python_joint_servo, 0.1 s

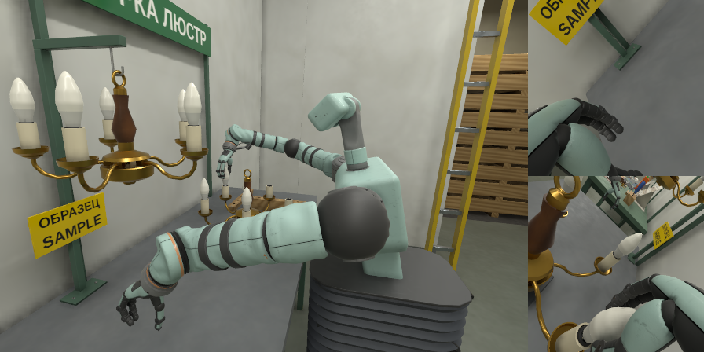R joints 101 64 -66 67 152 -94 -23, 623 -219 215, 1 0 -100, 22 98 0, 33, tips 13 17 104, 20 62 106, 6 62 105. L joints 46 113 -50 107 104 -37 30, 499 482 86, 0 0 -100, -100 0 0, 45, tips 12 -10 104, 20 -68 105, 6 -68 105. Torso joints 154. Base. Camera 162 852 498, 25 -94 -24, -97 -26 2
right.servo_j([1.761, 1.124, -1.153, 1.163, 2.649, -1.642, -0.404])
right.gripper.move(0.033)
right.move_thumb(0.013, 0.017, 0.104)
right.move_index(0.020, 0.062, 0.106)
right.move_middle(0.006, 0.062, 0.105)
left.servo_j([0.804, 1.981, -0.869, 1.874, 1.817, -0.649, 0.519])
left.gripper.move(0.045)
left.move_thumb(0.012, -0.010, 0.104)
left.move_index(0.020, -0.068, 0.105)
left.move_middle(0.006, -0.068, 0.105)
torso.move(0.154)
base.move(0.000, 0.000, 0.000)

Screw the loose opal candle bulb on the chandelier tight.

right.servo_j([1.759, 1.130, -1.154, 1.177, 2.640, -1.627, -0.382])
right.gripper.move(0.029)
right.move_thumb(0.013, 0.019, 0.104)
right.move_index(0.020, 0.060, 0.106)
right.move_middle(0.006, 0.060, 0.105)
left.servo_j([0.803, 1.985, -0.870, 1.878, 1.818, -0.645, 0.519])
left.move_thumb(0.012, -0.011, 0.104)
left.move_index(0.020, -0.069, 0.105)
left.move_middle(0.005, -0.068, 0.105)
